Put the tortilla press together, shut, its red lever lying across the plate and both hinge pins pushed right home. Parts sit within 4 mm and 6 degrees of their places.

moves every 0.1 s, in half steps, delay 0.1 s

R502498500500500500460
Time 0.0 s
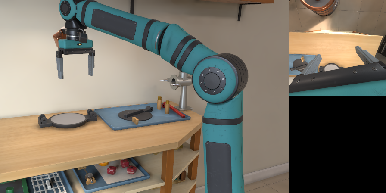C514 R438552510500600500427500432110

R506502511502504502460
R514510530505510503460
R526524564510520508469
R537538599513530512500
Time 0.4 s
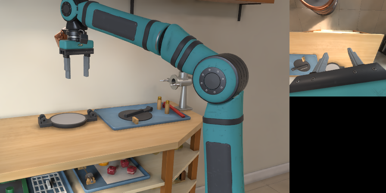C514 R440553514499600502424500435049

R547550627517540513500
R555556644521544514500
R558558651525548513500
R559560655527548511500
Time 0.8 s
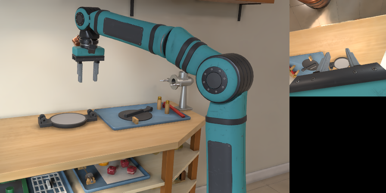C514 R447562534493599512411500454049

R559560657527548511500
R559560657526548509500
R561560657528548506500
R563558654529548504500
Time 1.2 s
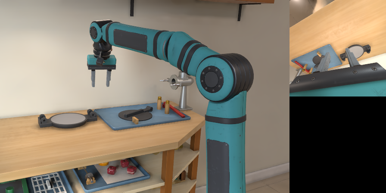C514 R456571559493596527402499478049

R563558654529548502500
R563560654529548500500
R565560656529548500500
R565558654528548498500
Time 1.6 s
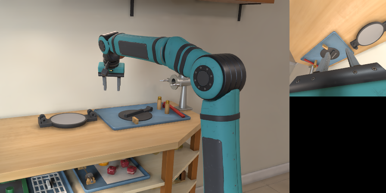C514 R466581583501591541400500504049

R567558654528548496500
R566558652529548494500
R566558652529548490500
R566558652529548490500
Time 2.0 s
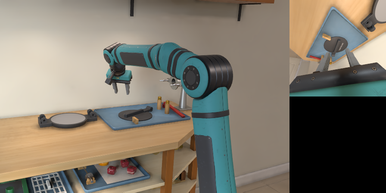C514 R476590607516584552404500530049

R566556650526548488500
R566558650526548486500
R562558640523546485500
R557562625521542485500
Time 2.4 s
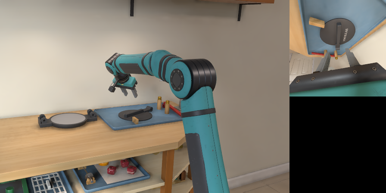C514 R487600630535576555415500553049

R544566595516532488500
R529572559
R514568528
R506556509504504497500
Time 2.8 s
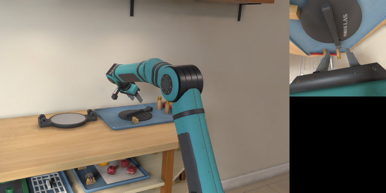C514 R492611642546570555423500564049

R500536500
R500518498
hold
hold
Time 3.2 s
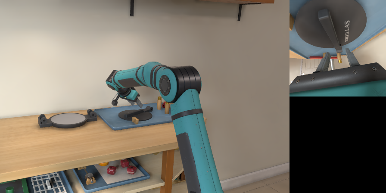C514 R492616643547569555424500565049

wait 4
R501494496
hold
hold
R499508496
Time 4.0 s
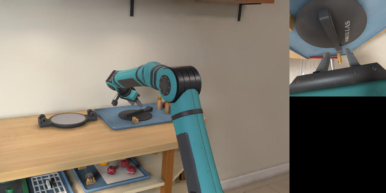C514 R493616643547569555424500565049

R499522496
R499536494
R499542494
R499540494
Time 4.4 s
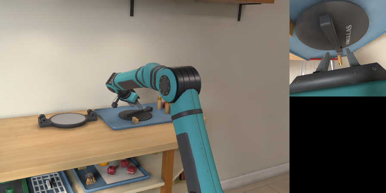C514 R492620642547569555424500565049

R499534496
hold
R500508498
hold
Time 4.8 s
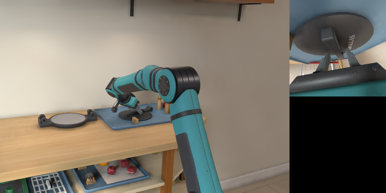C514 R492625642547569555424500565049

hold
hold
R500498498500500502460
R500498498500500502460
R500496498500500500460
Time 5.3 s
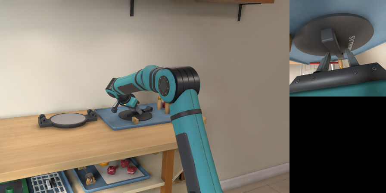C514 R492625642546570555424500565026

R500496498500500500474
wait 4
R500474498
R498448498500498500500
R485406497500486500500
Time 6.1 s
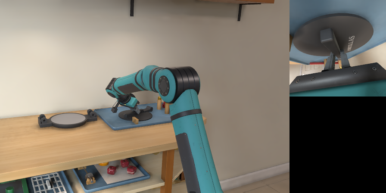C514 R492625642546570554424500565018

R470374494502470500500
R442378488504444499500
R419410486504424499500
R405448485504410499500
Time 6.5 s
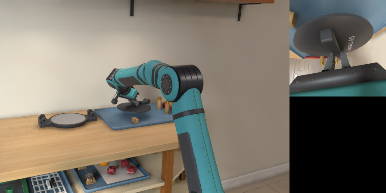C514 R487610642535571561413500550018

R400472482504406499500
R402482480504408499500
R404484479504410499500
R412484480504416499500
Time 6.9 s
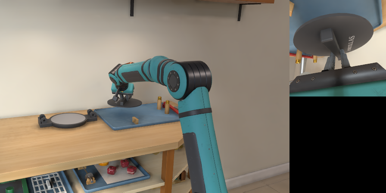C514 R471607640500571571400500501018

R418482480504422501500
R425484481504426501500
R428484480504430501500
R428486478504428501500
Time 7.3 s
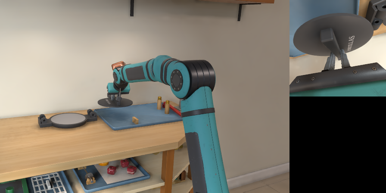C514 R458606638470571564409500458018

R424486477504424501500
R419486474502418502500
R412486471503412504500
R410486470503408504500
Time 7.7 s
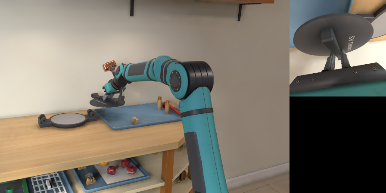C514 R446606634447571546435500424018

R408486468503404504500
R409486466503402504500
R411486465503402504500
R415488465501404504500
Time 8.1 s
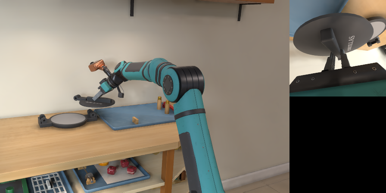C514 R431605630430571513482500402018

R419488466500408502500
R426492468500416502500
R433506473500434502500
R438522478499452504500
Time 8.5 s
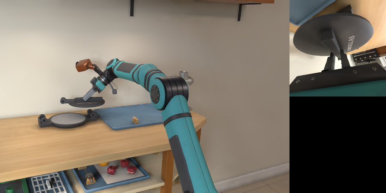C514 R419605625433571479531500405018

R450530484
R465528489498486502500
R480516492
hold
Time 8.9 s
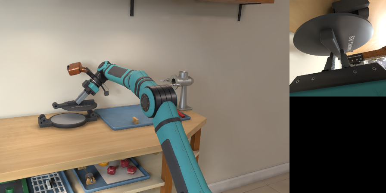C514 R411611623436570468545500411018

R497496496500500502500
hold
hold
R502490498498500502500
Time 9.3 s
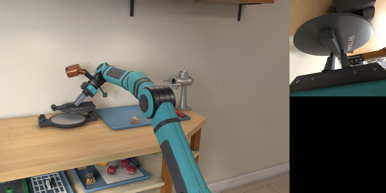C514 R410612622437570468546500411018

hold
hold
hold
R501488484
R497488466
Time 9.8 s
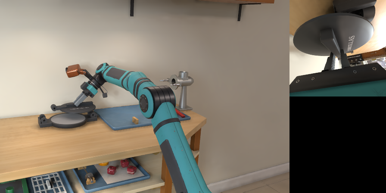C514 R410612622436570467546500411018

R490488441
R484488424
R477490421
R472490426
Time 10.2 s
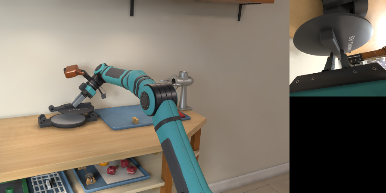C514 R408612614436570467546500411018

R469492441
R471496459
R481500475
R489504486
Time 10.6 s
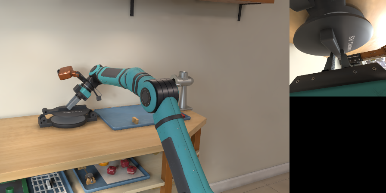C514 R403612605436570467546500411018

R496506493
R501502496
R503498495
R505498493
